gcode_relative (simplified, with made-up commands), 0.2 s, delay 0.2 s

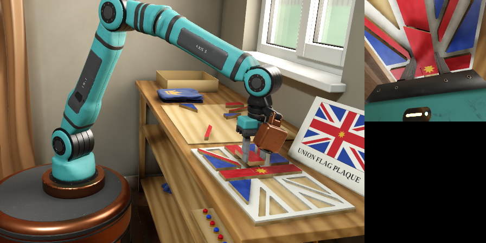R 304 -764 795, 0 0 -100, 94 -34 0, 46. Camera -480 -1409 1202, 59 75 -30, 79 -61 5

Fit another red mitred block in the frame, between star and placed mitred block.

G91 G1 X0.3 Y-0.3 Z-4.5 A0.0 B0.0 C0.0 S35.6
